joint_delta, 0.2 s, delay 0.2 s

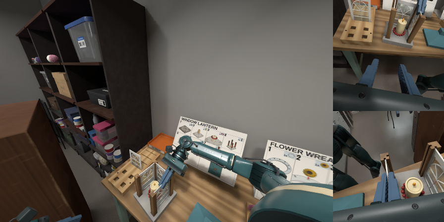R joints 38 49 -46 90 -66 84 -86, 405 -167 150, -29 77 -57, 94 35 0, 2. L joints 29 64 -53 119 -88 34 -41, 401 131 149, 28 -77 -57, -94 -34 -1, 42. Torso joints 465. Base. Head -26 23. Camera 112 -41 629, 83 -41 -39, -44 -90 0

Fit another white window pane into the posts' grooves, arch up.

R499499500498500500498523 B500500500
